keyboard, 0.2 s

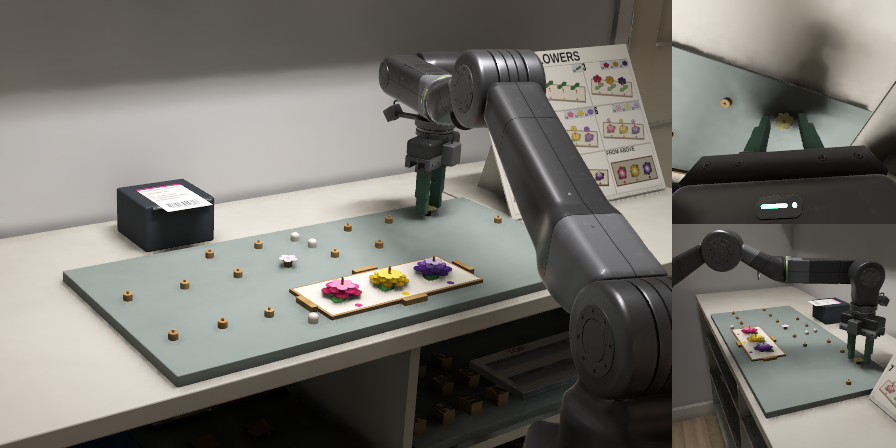R 189 560 1687, 0 100 0, 53 0 85, 40. Base. Camera 597, 2 34 94, 100 -5 0

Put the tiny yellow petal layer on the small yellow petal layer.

> x16
